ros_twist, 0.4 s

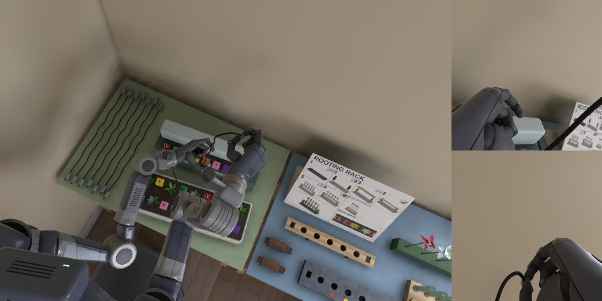R 572 -227 669, 75 49 -45, 66 -66 37, 2, tips 16 34 107, 19 57 109, 6 45 63, -10 43 56, -22 42 51. L 590 -146 322, 10 -91 -40, -99 -10 0, 37, tips 15 -11 112, 15 -82 113, 7 -44 74, -10 -40 66, -22 -39 60. Base. Camera 200 -272 1477, 36 7 -93, 40 -91 8

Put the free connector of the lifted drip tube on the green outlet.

right_twist: {linear: {x: 0.000, y: 0.001, z: 0.000}, angular: {x: 0.00, y: 0.00, z: 0.00}}
right_gripper: {position: 0.000}
right_thumb: {thumb_x: 0.000, thumb_y: 0.000, thumb_z: 0.000}
right_index: {index_x: 0.000, index_y: 0.000, index_z: 0.000}
right_middle: {middle_x: 0.000, middle_y: 0.000, middle_z: 0.000}
right_ring: {ring_x: 0.000, ring_y: 0.000, ring_z: 0.000}
right_little: {little_x: 0.000, little_y: 0.000, little_z: 0.000}
left_twist: {linear: {x: -0.037, y: 0.048, z: 0.020}, angular: {x: 0.53, y: 0.05, z: 0.01}}
left_gripper: {position: 0.036}
left_thumb: {thumb_x: 0.000, thumb_y: 0.000, thumb_z: 0.000}
left_index: {index_x: 0.000, index_y: 0.000, index_z: 0.000}
left_middle: {middle_x: 0.000, middle_y: 0.000, middle_z: 0.000}
left_ring: {ring_x: 0.000, ring_y: 0.000, ring_z: 0.000}
left_little: {little_x: 0.000, little_y: 0.000, little_z: 0.000}
cmd_vel: {linear: {x: 0.000, y: 0.000}, angular: {z: 0.000}}
